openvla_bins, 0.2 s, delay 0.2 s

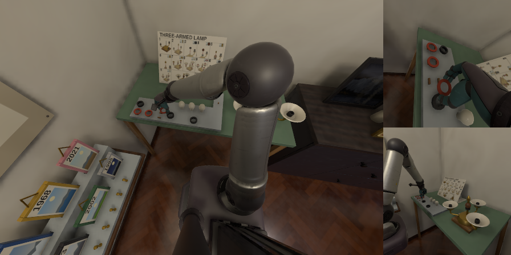R -158 -102 724, 0 50 87, -74 -58 33, 40, tips 15 18 124, 24 73 125, 6 73 125, -10 42 58, -21 41 53. Base. Camera 1426, 0 -50 -87

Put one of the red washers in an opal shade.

162 115 124 128 135 140 66 128 128 128 128 128 128 128 128 128 128 128 128 128 128 128 128 128 128
